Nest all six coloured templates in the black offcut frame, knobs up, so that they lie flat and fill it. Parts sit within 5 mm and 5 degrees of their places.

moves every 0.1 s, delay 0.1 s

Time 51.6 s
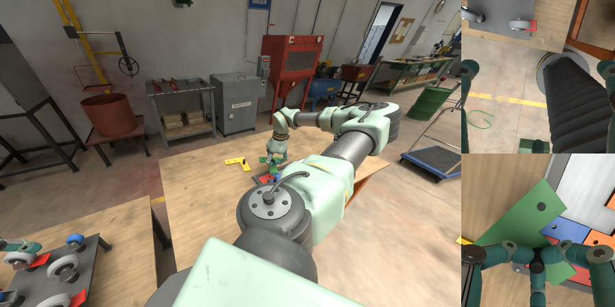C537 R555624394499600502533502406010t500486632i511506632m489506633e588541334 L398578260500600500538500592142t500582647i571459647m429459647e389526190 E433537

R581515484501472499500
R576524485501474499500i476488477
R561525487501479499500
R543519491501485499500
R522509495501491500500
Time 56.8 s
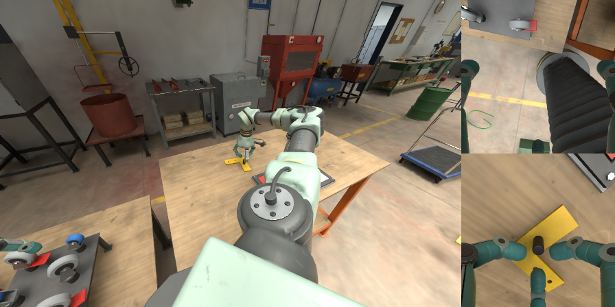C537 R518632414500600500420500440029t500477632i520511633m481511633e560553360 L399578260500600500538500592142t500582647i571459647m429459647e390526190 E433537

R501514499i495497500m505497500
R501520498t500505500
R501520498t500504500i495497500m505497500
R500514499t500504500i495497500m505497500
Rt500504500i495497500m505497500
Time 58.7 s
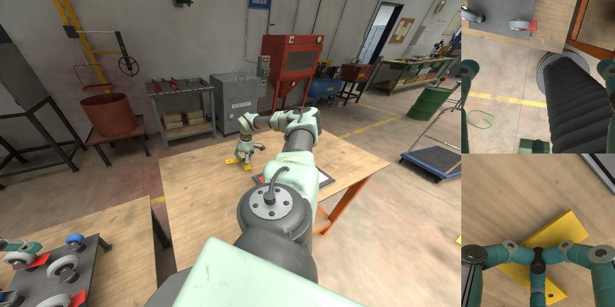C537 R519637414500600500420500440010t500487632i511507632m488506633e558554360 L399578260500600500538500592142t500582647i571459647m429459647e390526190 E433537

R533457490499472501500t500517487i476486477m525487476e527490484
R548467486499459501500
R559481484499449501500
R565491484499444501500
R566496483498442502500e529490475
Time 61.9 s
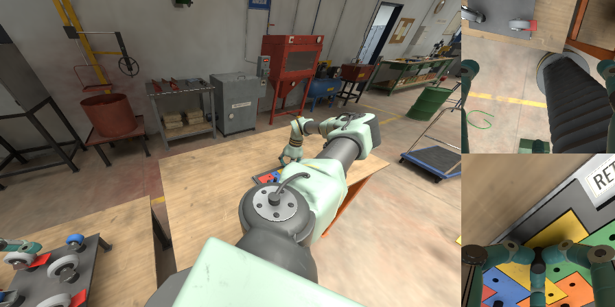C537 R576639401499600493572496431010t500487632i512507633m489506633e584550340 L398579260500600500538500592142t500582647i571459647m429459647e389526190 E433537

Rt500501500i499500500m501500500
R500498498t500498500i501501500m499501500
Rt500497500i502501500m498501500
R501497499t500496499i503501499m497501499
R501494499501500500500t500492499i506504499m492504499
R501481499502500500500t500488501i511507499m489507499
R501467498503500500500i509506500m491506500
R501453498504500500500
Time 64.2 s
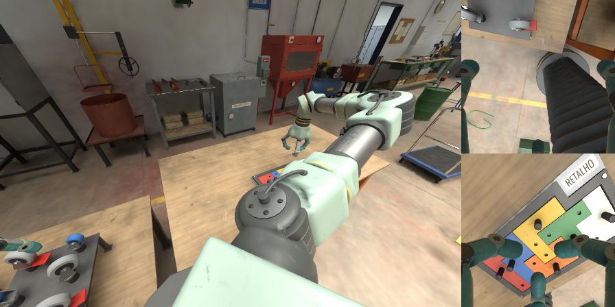C537 R576611401500600499572500431040t500472633i524514633m476514633e588535333 L398578261500600500538500592142t500582647i571459647m429459647e390526191 E433537

hold
hold
hold
hold
hold
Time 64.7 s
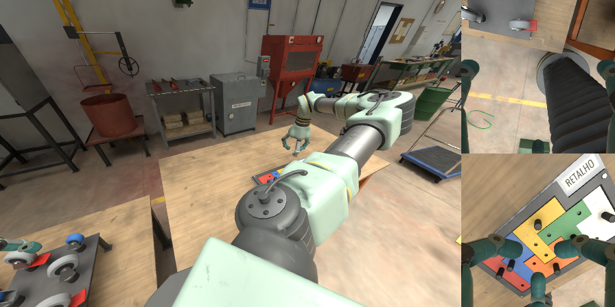C537 R576611401500600499572500431040t500472633i524514633m476514633e588535333 L398578261500600500538500592142t500582647i571459647m429459647e390526191 E433537

done
